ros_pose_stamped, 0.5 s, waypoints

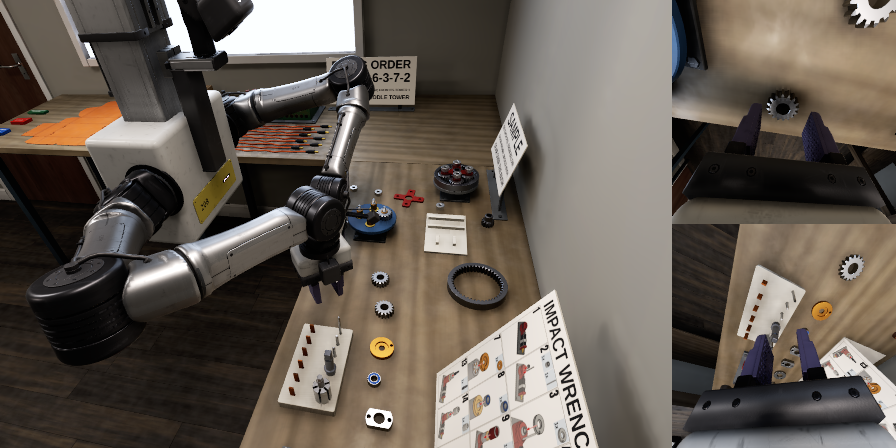R 447 -278 179, 1 0 -100, 81 59 0, 32. L 397 -30 53, 1 0 -100, 4 -100 0, 52. Base. Camera 623 -770 727, -22 76 -61, 97 22 -8
right_pose: {position: {x: 0.4465, y: -0.2782, z: 0.1787}, orientation: {x: 0.452, y: 0.892, z: 0.000, w: 0.003}}
right_gripper: {position: 0.0320}
left_pose: {position: {x: 0.3973, y: -0.0296, z: 0.0528}, orientation: {x: -1.000, y: -0.019, z: -0.003, w: 0.001}}
left_gripper: {position: 0.0517}
base: {forward: 0.0000, left: 0.0000, turn_left: 0.000}

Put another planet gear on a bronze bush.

right_pose: {position: {x: 0.4465, y: -0.2782, z: 0.1786}, orientation: {x: 0.452, y: 0.892, z: 0.000, w: 0.003}}
left_pose: {position: {x: 0.3963, y: -0.0282, z: 0.0192}, orientation: {x: -1.000, y: -0.015, z: -0.001, w: -0.003}}
base: {forward: -0.0001, left: 0.0000, turn_left: 0.000}
